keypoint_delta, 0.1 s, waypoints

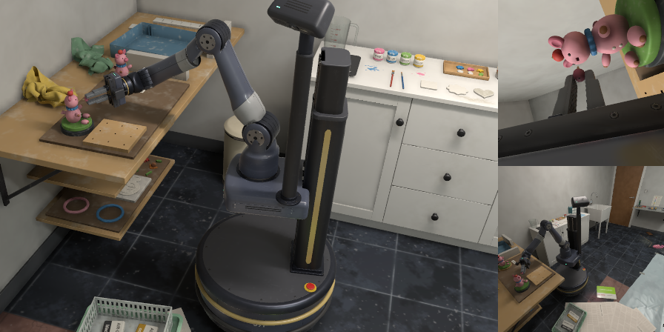R -503 967 1745, -79 9 -61, 9 100 2, 15. Base. Camera 1095, 3 57 82, 100 -5 0

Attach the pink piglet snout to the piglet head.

R496500498499505501499496501 B500500500
